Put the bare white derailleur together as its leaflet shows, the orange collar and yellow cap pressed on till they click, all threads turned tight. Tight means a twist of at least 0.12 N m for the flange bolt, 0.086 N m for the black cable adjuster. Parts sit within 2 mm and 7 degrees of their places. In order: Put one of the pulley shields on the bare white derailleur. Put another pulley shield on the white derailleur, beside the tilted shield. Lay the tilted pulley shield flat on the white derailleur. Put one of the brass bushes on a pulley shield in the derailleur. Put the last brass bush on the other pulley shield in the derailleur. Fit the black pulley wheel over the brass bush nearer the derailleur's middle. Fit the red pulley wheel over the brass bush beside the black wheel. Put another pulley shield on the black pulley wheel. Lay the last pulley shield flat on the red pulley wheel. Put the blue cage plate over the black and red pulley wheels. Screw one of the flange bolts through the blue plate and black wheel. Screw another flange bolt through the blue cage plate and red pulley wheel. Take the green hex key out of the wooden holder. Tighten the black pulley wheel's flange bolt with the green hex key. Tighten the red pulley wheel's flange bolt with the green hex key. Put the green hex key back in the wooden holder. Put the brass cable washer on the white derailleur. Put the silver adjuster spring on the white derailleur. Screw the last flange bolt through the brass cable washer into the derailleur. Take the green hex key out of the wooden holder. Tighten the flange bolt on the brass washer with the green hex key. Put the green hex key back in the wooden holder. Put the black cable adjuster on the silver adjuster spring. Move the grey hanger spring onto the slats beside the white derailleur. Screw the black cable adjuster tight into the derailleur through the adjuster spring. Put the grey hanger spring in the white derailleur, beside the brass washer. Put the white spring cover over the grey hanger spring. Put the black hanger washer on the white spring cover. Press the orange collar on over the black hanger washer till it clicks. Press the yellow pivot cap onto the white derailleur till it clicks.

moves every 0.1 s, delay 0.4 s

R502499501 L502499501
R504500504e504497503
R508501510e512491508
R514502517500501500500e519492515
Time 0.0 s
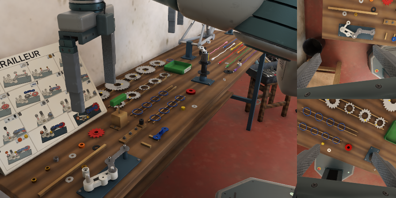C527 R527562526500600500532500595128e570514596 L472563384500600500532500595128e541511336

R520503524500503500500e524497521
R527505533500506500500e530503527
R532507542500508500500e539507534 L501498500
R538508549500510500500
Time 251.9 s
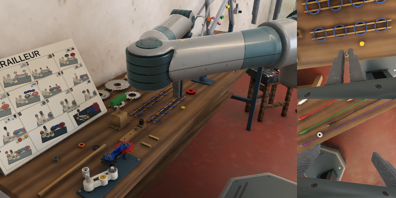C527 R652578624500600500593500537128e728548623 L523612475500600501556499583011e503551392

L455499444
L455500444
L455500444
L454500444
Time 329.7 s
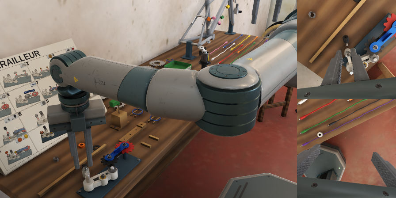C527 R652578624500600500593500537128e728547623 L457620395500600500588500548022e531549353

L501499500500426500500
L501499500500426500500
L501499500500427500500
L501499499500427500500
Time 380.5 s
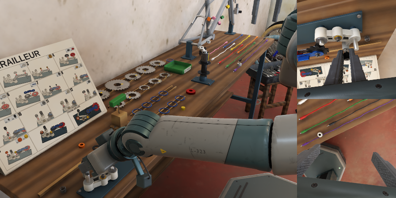C527 R652578624500600500593500537128e728546623 L459619393443568546437500422015e573553331

L501500500500514500500
L501500500500515500500
L501500500500515500500
L501500500500514500500e486507506
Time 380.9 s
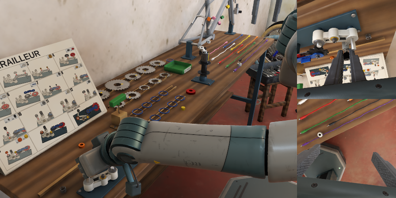C527 R651578624500600500593500537128e728546623 L459619393452568555425500434015e571557332

L501500500499513500500
L501500500499511500500
L501500500499510500500
hold
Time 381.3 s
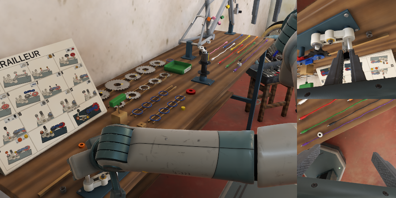C527 R651578624500600500593500537128e728546623 L458619393460568562416500446015e568558333

hold
hold
hold
L501500499500501500510
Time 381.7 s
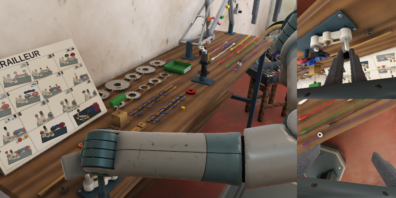C527 R651578624500600500593500537128e728547623 L458619393468568566410500457015e563560335

hold
hold
hold
hold
hold
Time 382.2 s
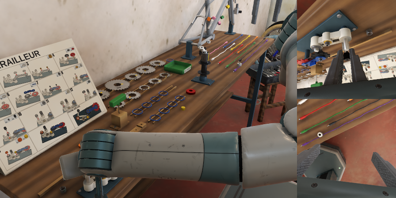C527 R651578624500600500593500537128e728547623 L459620393470568566409500459025e562560336

L501498500499499500500
L501497500494498497500
L502496500488496495500
L501495500484495493500
L501496501482495492500
L501496500482495491500
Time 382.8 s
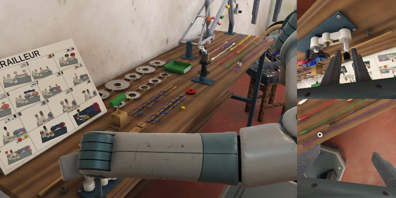C527 R651578623500600500593500537128e728547623 L458620393470569566409500458025e562559336

L501497500482495490500
L501497500482495490500
L500497500481495490500
L500497500481495490500
